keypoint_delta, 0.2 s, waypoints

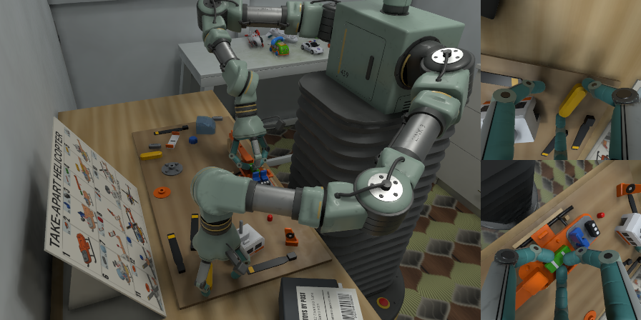R 49 622 825, 15 90 -41, -71 -19 -68, 17, tips 0 -20 133, 11 6 131, -15 10 133. L -38 661 499, 0 100 0, -46 0 -89, 69, tips 0 46 147, 32 -18 145, -39 -23 146. Base. Camera 686, 1 58 81, 100 -2 0

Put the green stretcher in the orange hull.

R500505499487498491508503511t500504499i500500500m503495497 L500500500507500513493500487t500495499i500500500m505506499 B500500500
